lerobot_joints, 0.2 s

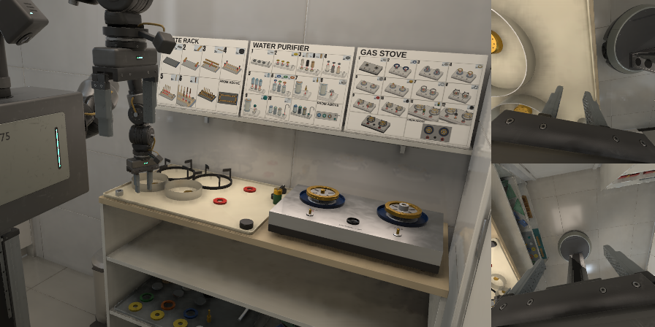R joints 164 -1 -141 92 -32 72 -172, 447 -76 480, 0 0 -100, 0 -100 0, 110. L joints 26 127 -108 129 -11 -6 -127, 15 591 54, 0 0 -100, -46 -89 -1, 39. Torso joints 722. Base. Camera 862 -645 631, -32 90 -30, 94 35 5
{"right_j1.pos": 163.9, "right_j2.pos": -0.9, "right_j3.pos": -140.7, "right_j4.pos": 92.5, "right_j5.pos": -31.7, "right_j6.pos": 71.7, "right_j7.pos": -172.2, "right_grip.pos": 100, "left_j1.pos": 25.8, "left_j2.pos": 127.4, "left_j3.pos": -107.7, "left_j4.pos": 129.3, "left_j5.pos": -11.2, "left_j6.pos": -5.5, "left_j7.pos": -127.2, "left_grip.pos": 35, "t1.pos": 722.3, "forward.pos": 0.0, "left.pos": 0.0, "turn_left.pos": 0.0}

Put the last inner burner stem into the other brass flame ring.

{"right_j1.pos": 163.7, "right_j2.pos": -1.0, "right_j3.pos": -140.9, "right_j4.pos": 92.3, "right_j5.pos": -31.7, "right_j6.pos": 71.8, "right_j7.pos": -172.3, "right_grip.pos": 100, "left_j1.pos": 25.7, "left_j2.pos": 127.3, "left_j3.pos": -107.4, "left_j4.pos": 129.3, "left_j5.pos": -11.4, "left_j6.pos": -5.6, "left_j7.pos": -127.1, "left_grip.pos": 35, "t1.pos": 722.3, "forward.pos": -48.2, "left.pos": 0.0, "turn_left.pos": 0.1}
